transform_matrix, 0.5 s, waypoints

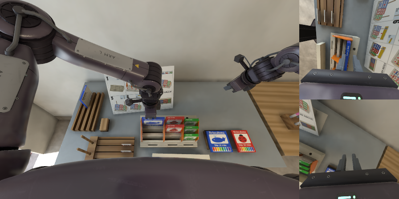R 511 -400 290, 39 0 -92, 52 -82 22, 18. L 394 -4 210, 1 1 -100, 100 6 1, 22. Base. Head 0 57. Camera 125 -5 773, 54 0 -84, 0 -100 0
right matrix: 0.759 0.525 0.386 0.511 0.568 -0.823 0.003 -0.400 0.319 0.217 -0.923 0.290; gripper: 0.018
left matrix: -0.056 0.998 0.006 0.394 0.998 0.055 0.006 -0.004 0.006 0.006 -1.000 0.210; gripper: 0.022
base: 0.000 0.000 0.000
head: 0.001 0.999

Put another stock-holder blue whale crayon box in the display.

right matrix: 0.759 0.525 0.385 0.512 0.568 -0.823 0.002 -0.399 0.319 0.217 -0.923 0.290
left matrix: -0.562 0.827 0.000 0.467 0.827 0.562 0.006 0.154 0.005 0.003 -1.000 0.216
